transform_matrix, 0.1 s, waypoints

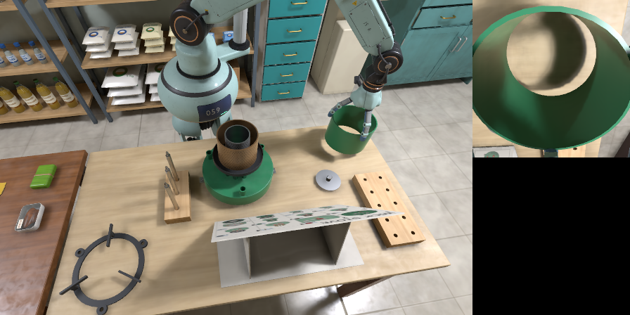R 436 395 124, 0 0 -100, 83 55 0, 142, tips 0 -85 144, 73 42 145, -72 41 145. Base. Camera 778 -304 766, -52 30 -80, 51 86 -1
matrix: -0.553 0.833 0.001 0.436 0.833 0.553 0.000 0.395 0.000 0.001 -1.000 0.124; gripper: 0.142; thumb: 0.000 -0.085 0.144; index: 0.073 0.042 0.145; middle: -0.072 0.041 0.145
base: 0.000 0.000 0.000

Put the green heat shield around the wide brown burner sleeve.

matrix: -0.544 0.839 -0.002 0.425 0.839 0.544 0.003 0.355 0.003 0.000 -1.000 0.214; gripper: 0.138; thumb: 0.000 -0.070 0.149; index: 0.049 0.029 0.152; middle: -0.048 0.028 0.152
